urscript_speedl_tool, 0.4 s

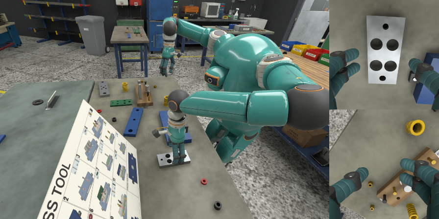R 31 384 937, 0 100 0, -56 0 -83, 45, tips 0 -32 146, 12 31 147, -12 30 146. L 53 506 439, 0 100 1, -23 -1 97, 71, tips 0 45 145, 12 -44 147, -12 -44 147. Base. Camera 553, 2 57 82, 100 -3 0

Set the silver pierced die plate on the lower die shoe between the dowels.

speedl(in_tool([0.000, 0.000, 0.000, 0.00, 0.00, 0.00]), a=5) # right
rq_move(164) # right
set_thumb([0.000, 0.000, 0.000]) # right
set_index([0.000, 0.000, 0.000]) # right
set_middle([0.000, 0.000, 0.000]) # right
speedl(in_tool([-0.002, -0.002, 0.061, 0.00, 0.00, 0.00]), a=5) # left
rq_move(151) # left
set_thumb([0.000, -0.034, -0.003]) # left
set_index([0.000, 0.028, -0.003]) # left
set_middle([0.000, 0.028, -0.003]) # left
set_base([0.000, 0.000, 0.000])
